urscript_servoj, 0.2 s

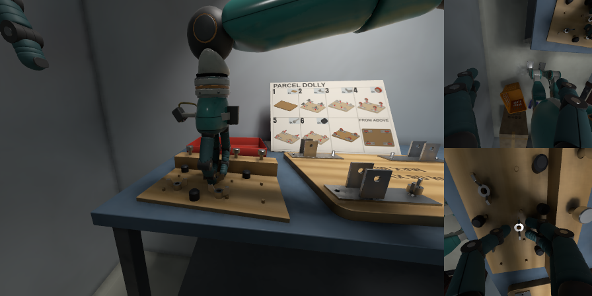R joints 117 30 -84 92 91 -81 96, 466 61 29, 6 -1 -100, 99 -15 6, 24, tips 0 -21 145, 12 20 147, -12 19 147. L joints 109 104 -53 134 -59 99 -30, 328 292 209, 0 0 -100, 0 -100 0, 126, tips 0 75 145, 12 -74 147, -12 -74 147. Torso joints 399. Base. Camera 190 12 155, 96 12 -25, 13 -99 0
servoj([2.0420, 0.5168, -1.4620, 1.5972, 1.5886, -1.4211, 1.6713]) # right
rq_move(207) # right
set_thumb([0.000, -0.021, 0.145]) # right
set_index([0.012, 0.020, 0.147]) # right
set_middle([-0.012, 0.019, 0.147]) # right
servoj([1.8996, 1.8218, -0.9326, 2.3314, -1.0241, 1.7295, -0.5172]) # left
rq_move(0) # left
set_thumb([0.000, 0.075, 0.145]) # left
set_index([0.012, -0.074, 0.147]) # left
set_middle([-0.012, -0.074, 0.147]) # left
set_torso([0.399])
set_base([0.000, 0.000, 0.0000])

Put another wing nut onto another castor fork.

servoj([2.0334, 0.5127, -1.4664, 1.5922, 1.5793, -1.4149, 1.6699]) # right
rq_move(206) # right
set_middle([-0.012, 0.020, 0.146]) # right
servoj([1.8998, 1.8211, -0.9325, 2.3301, -1.0239, 1.7306, -0.5180]) # left
set_base([0.000, 0.000, -0.0001])
